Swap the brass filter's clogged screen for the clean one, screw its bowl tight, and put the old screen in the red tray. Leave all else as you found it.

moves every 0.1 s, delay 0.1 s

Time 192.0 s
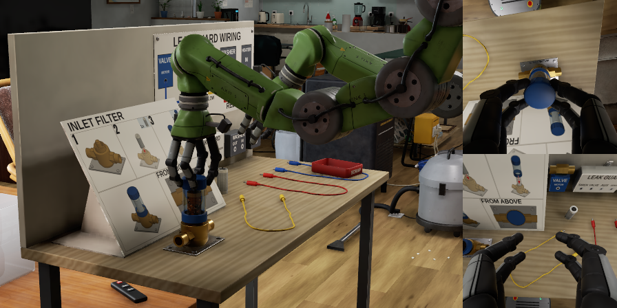C512 R515574670449583525544499590051t518466646i518534647m482534647r482467647e617546632 L481589612500600500447500415029t519522645i518477646m482477646r482524646e543548571

L501498500500443500500
L501498500500443500500
L501498500500442500500
L501498499501443500500
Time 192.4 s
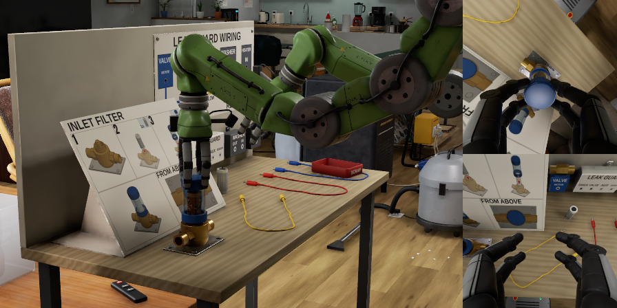C512 R515574670449583525544499590051t518466646i518534647m482534647r482467647e617546632 L481589612500600500537500407029t519523645i518477646m482477646r482524646e542551571

L501498499501443500500
L501498500500443500500
L501498499500443500500
L501498499500443500500i501529487m501529487r501469486
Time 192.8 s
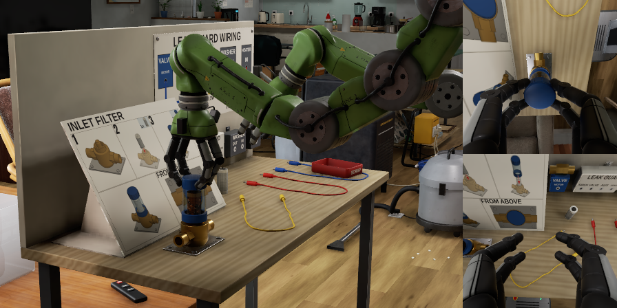C512 R515574670449583525544499590051t518466646i518534647m482534647r482467647e617546632 L481589612500600500593500464029t519522645i518477646m482477646r482523646e542553572

L501498499500444500500i501529487m501530487r501469486
L501498499500450500500i501529487m501529487r501469486
L501498499500458501500i501529487m501530487r501469486
L501498499500475501500i501529487m501529487r501469486
